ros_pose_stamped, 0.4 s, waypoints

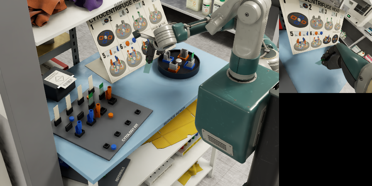R 559 -202 150, 21 10 -97, 63 -77 6, 0, tips 15 40 125, 24 51 126, 7 53 125, -10 42 57, -22 42 52. Base. Camera -343 834 1113, 52 -56 -64, -74 -68 0
pose: {position: {x: 0.5587, y: -0.2019, z: 0.1503}, orientation: {x: -0.934, y: -0.338, z: -0.114, w: 0.010}}
gripper: {position: 0.0000}
thumb: {thumb_x: 0.0152, thumb_y: 0.0398, thumb_z: 0.1245}
index: {index_x: 0.0242, index_y: 0.0514, index_z: 0.1258}
middle: {middle_x: 0.0065, middle_y: 0.0531, middle_z: 0.1253}
ring: {ring_x: -0.0104, ring_y: 0.0420, ring_z: 0.0574}
little: {little_x: -0.0217, little_y: 0.0415, little_z: 0.0524}
base: {forward: 0.0000, left: 0.0000, turn_left: 0.000}

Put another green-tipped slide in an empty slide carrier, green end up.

pose: {position: {x: 0.5304, y: -0.3451, z: 0.1448}, orientation: {x: -0.981, y: -0.115, z: -0.157, w: -0.011}}
gripper: {position: 0.0001}
thumb: {thumb_x: 0.0162, thumb_y: 0.0478, thumb_z: 0.1214}
index: {index_x: 0.0227, index_y: 0.0462, index_z: 0.1239}
middle: {middle_x: 0.0064, middle_y: 0.0492, middle_z: 0.1232}
ring: {ring_x: -0.0106, ring_y: 0.0422, ring_z: 0.0571}
little: {little_x: -0.0213, little_y: 0.0415, little_z: 0.0523}
base: {forward: 0.0000, left: -0.0001, turn_left: 0.000}
